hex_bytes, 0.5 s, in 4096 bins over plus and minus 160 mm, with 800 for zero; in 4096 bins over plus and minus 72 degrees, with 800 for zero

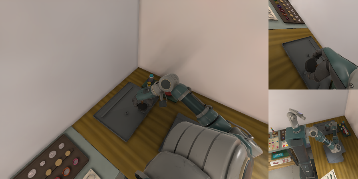R 44 564 380, 0 100 1, -98 -1 19, 47, tips 15 14 124, 24 76 125, 6 76 125, -10 43 56, -22 42 51. Base. Head -46 48. Camera 684, 0 75 67, 100 0 0

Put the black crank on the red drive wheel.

6076B88048047F7A3BA9F800800800800800800800800800800800800800800800800800800800800
